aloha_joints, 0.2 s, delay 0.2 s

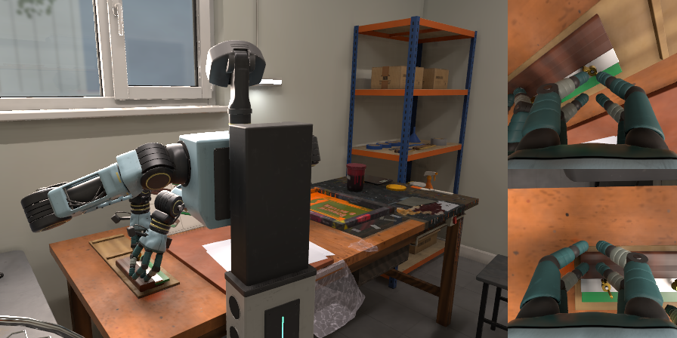R joints 73 -19 -107 93 -118 54 -68, 185 263 54, -7 47 -88, 99 14 0, 9, tips 19 -13 131, 19 13 131, -19 13 131, -19 -13 131. L joints 37 66 -58 135 -117 91 39, 326 218 64, 0 0 -100, 91 -41 0, 9, tips 19 13 131, 19 -13 131, -19 -13 131, -19 13 131. Torso joints 683. Base. Camera -829 476 574, 84 -50 -21, -51 -86 0
[0.645, 1.145, -1.016, 2.348, -2.035, 1.586, 0.677, 0.08, 0.019, 0.013, 0.131, 0.019, -0.013, 0.131, -0.019, -0.013, 0.131, -0.019, 0.013, 0.131, 1.269, -0.338, -1.870, 1.621, -2.054, 0.934, -1.180, 0.08, 0.019, -0.013, 0.131, 0.019, 0.013, 0.131, -0.019, 0.013, 0.131, -0.019, -0.013, 0.131, 0.683, 0.000, 0.000, 0.000]

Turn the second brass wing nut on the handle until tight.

[0.653, 1.139, -1.061, 2.329, -2.067, 1.560, 0.728, 0.08, 0.018, 0.012, 0.131, 0.019, -0.013, 0.131, -0.019, -0.013, 0.131, -0.019, 0.013, 0.131, 1.260, -0.338, -1.880, 1.612, -2.059, 0.924, -1.182, 0.08, 0.019, -0.013, 0.131, 0.019, 0.012, 0.131, -0.019, 0.017, 0.133, -0.019, -0.018, 0.133, 0.681, 0.000, 0.000, 0.000]
